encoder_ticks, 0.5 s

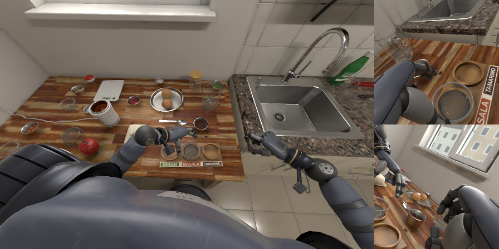R joints -14 55 -9 121 120 -37 -67, 389 -158 172, 19 63 -76, 42 64 64, 11, tips 18 28 106, 17 65 108, 7 43 74, -10 40 66, -21 39 59. L joints -15 25 -16 136 33 -67 10, 343 90 103, -5 -34 -94, -89 44 -11, 96, tips 15 11 123, 24 -105 124, 6 -105 125, -10 -40 66, -21 -40 59. Torso joints 822. Base. Head 17 58. Camera 116 20 660, 51 15 -85, 29 -96 0
1893,2678,1942,3420,3409,1632,1283,11,18,28,106,17,65,108,7,43,74,-10,40,66,-21,39,59,1878,2331,1871,3600,2427,1281,2164,96,15,11,123,24,-105,124,6,-105,125,-10,-40,66,-21,-40,59,822,0,0,2048,2238,2706

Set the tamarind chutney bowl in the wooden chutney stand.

1893,2678,1942,3421,3409,1633,1283,11,18,28,106,17,65,108,7,43,74,-10,40,66,-21,39,59,2022,2249,1862,3475,2375,1240,2208,96,15,12,123,24,-106,124,6,-106,125,-10,-40,66,-22,-40,59,822,0,0,2048,2238,2706
